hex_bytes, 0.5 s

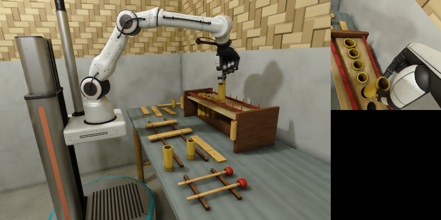R 303 153 1026, 1 100 1, 53 -1 85, 18, tips 21 39 176, 22 94 178, 9 64 89, -15 60 80, -31 60 72. Base. Camera 434, -1 29 96, 100 4 0

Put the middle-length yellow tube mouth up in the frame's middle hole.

80381D8A97F381B800FA6800800800800800800800800800800800800800800800800800800
